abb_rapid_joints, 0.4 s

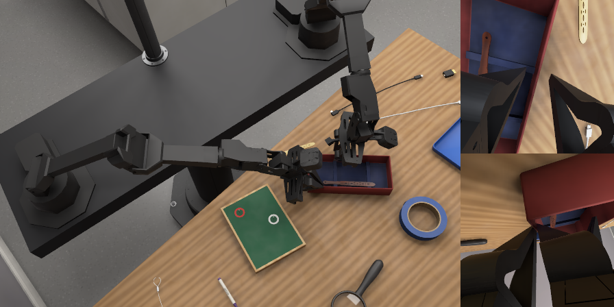R joints 56 61 41 -9 29 11, 481 135 52, 48 58 -66, -78 63 -2, 2. L joints 27 28 93 14 63 71, 435 234 45, -14 -17 -98, -78 62 0, 30. Camera 807 -236 1147, -44 18 -88, 55 83 -10
T_ROB_R: MoveAbsJ [56.4,61.5,41.1,-9.2,29.0,10.7], vmax, fine, tool0;
T_ROB_R: g_MoveTo 2.1;
T_ROB_L: MoveAbsJ [26.6,27.8,92.9,13.8,62.8,71.4], vmax, fine, tool0;
T_ROB_L: g_MoveTo 29.8;

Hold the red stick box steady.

T_ROB_R: MoveAbsJ [56.4,61.5,41.0,-9.2,29.0,10.7], vmax, fine, tool0;
T_ROB_R: g_MoveTo 0.0;
T_ROB_L: MoveAbsJ [26.6,27.9,93.0,13.9,62.6,71.4], vmax, fine, tool0;
T_ROB_L: g_MoveTo 0.0;
